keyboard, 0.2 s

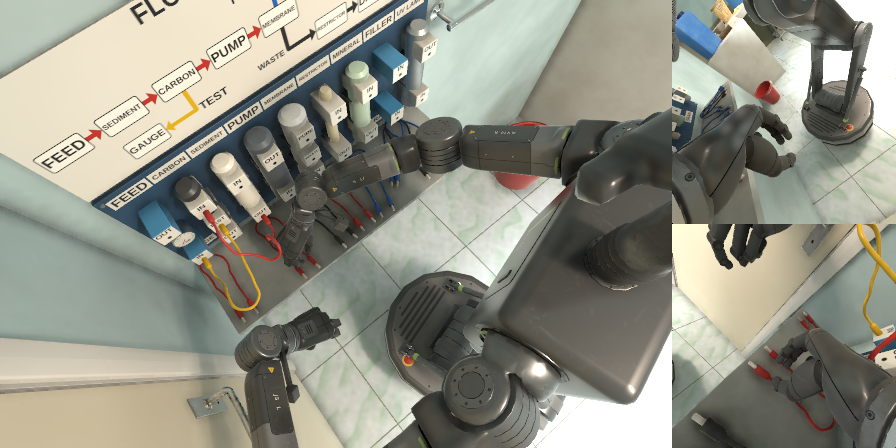R -193 927 284, 0 100 0, -60 0 -80, 21, tips 15 29 124, 24 64 125, 6 65 125, -10 40 66, -22 39 60. L -133 911 70, 0 100 1, -89 0 -46, 20, tips 15 -29 124, 23 -65 125, 6 -64 125, -10 -40 66, -22 -39 60. Base. Camera 972, -10 92 37, 99 11 0

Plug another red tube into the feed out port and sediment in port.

R> d7 f2 s2 e2
